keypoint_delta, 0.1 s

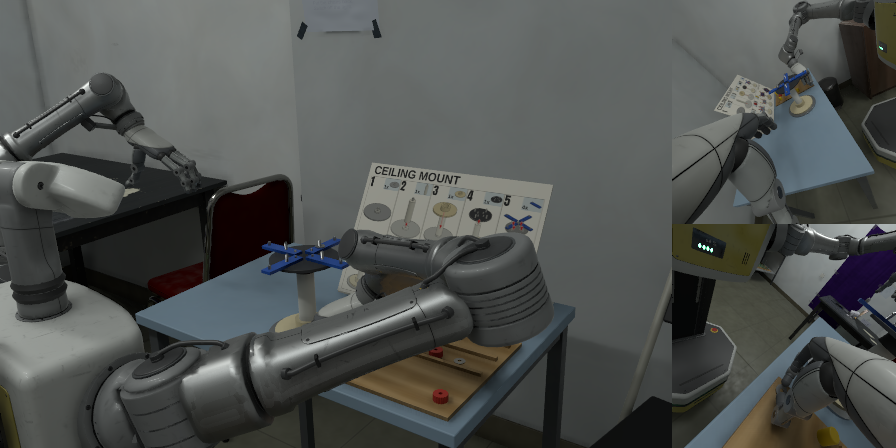R -28 599 1026, -3 100 1, -92 -3 40, 2, tips 18 38 122, 18 66 124, 7 47 70, -11 45 61. L -412 377 1430, 0 100 0, -93 0 38, 104, tips 6 35 118, 25 -136 118, 7 -137 118, -12 -138 114. Base. Camera 611, -1 31 95, 100 5 0

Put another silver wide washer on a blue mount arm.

R500479502496499502504500498t500506498i501493497m500501498r500501499 L501500500t500500500m500500500r500500500 B500500500
